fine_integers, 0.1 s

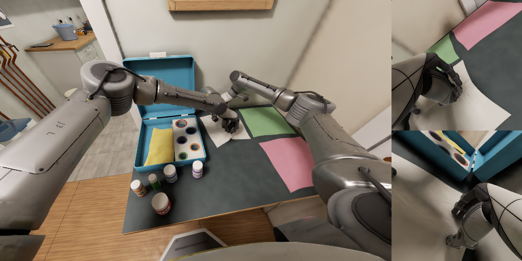R 735 -286 17, 4 2 -100, 7 100 2, 45, tips 13 14 134, 25 77 136, 7 74 135, -11 63 132. L 565 -278 46, 0 -2 -100, 3 100 -2, 0, tips 20 -54 129, 24 -69 133, 6 -47 133, -11 -57 131. Base. Head -12 46. Camera 135 -18 541, 68 -14 -72, -20 -98 0
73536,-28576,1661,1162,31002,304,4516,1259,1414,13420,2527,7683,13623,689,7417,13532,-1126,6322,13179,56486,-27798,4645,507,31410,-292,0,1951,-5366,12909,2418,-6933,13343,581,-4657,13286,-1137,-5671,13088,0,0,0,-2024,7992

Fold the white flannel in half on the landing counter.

73497,-28740,1205,1143,31023,201,1962,1412,3431,13116,2375,6400,13260,589,6800,13376,-1126,6775,13177,56504,-27809,4631,508,31414,-287,0,1840,-6023,12654,2366,-6595,13319,548,-4453,13143,-1138,-5664,13089,9,-2,1,-2025,7992
